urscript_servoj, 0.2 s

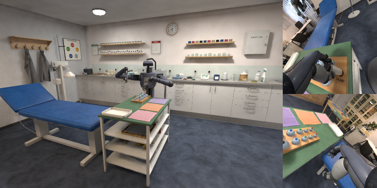R joints 108 74 -73 125 91 -86 37, 436 -274 262, 0 -1 -100, 97 26 0, 57, tips 15 11 124, 24 83 125, 6 83 125, -10 40 66, -21 39 60. L joints 77 38 -70 137 72 -74 34, 352 15 118, 0 0 -100, -45 89 0, 21, tips 14 -29 124, 24 -66 125, 6 -65 125, -10 -42 56, -22 -41 51. Torso joints 543. Base. Camera 2617 545 625, -94 -25 -24, -25 97 -1
servoj([1.8806, 1.2936, -1.2718, 2.1743, 1.5956, -1.4996, 0.6524]) # right
rq_move(104) # right
set_thumb([0.015, 0.011, 0.124]) # right
set_index([0.024, 0.083, 0.125]) # right
set_middle([0.006, 0.083, 0.125]) # right
set_ring([-0.010, 0.040, 0.066]) # right
set_little([-0.021, 0.039, 0.060]) # right
servoj([1.3476, 0.6680, -1.2220, 2.3887, 1.2481, -1.2963, 0.5869]) # left
rq_move(200) # left
set_thumb([0.014, -0.029, 0.124]) # left
set_index([0.024, -0.066, 0.125]) # left
set_middle([0.006, -0.065, 0.125]) # left
set_ring([-0.010, -0.042, 0.056]) # left
set_little([-0.022, -0.041, 0.051]) # left
set_torso([0.543])
set_base([0.000, 0.000, 0.0000])

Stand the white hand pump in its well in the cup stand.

servoj([1.3397, 0.6727, -1.2263, 2.3922, 1.2386, -1.2924, 0.5853]) # left
rq_move(239) # left
set_thumb([0.016, -0.043, 0.121]) # left
set_index([0.022, -0.058, 0.122]) # left
set_middle([0.007, -0.060, 0.123]) # left
set_ring([-0.011, -0.043, 0.056]) # left
set_base([0.000, 0.000, 0.0002])
